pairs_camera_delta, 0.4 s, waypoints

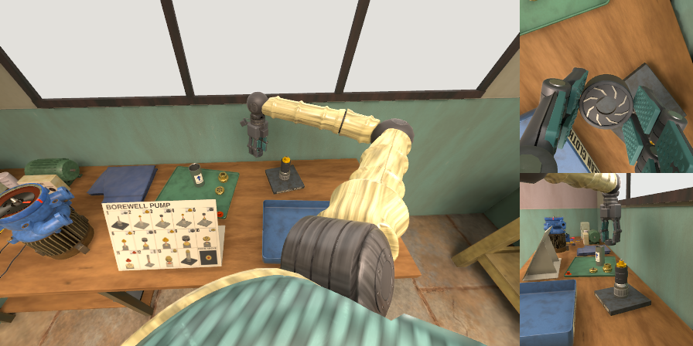R -10 -113 967, -1 70 71, 69 -51 51, 48. Base. Head -55 45. Camera 849, 0 -70 -72

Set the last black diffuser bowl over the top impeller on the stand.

position x=+141 y=-11 z=+13 rotation rx=-0.1 ry=+1.0 rz=-0.2 grip=-4 | head pan=+0.1 tilt=+0.0
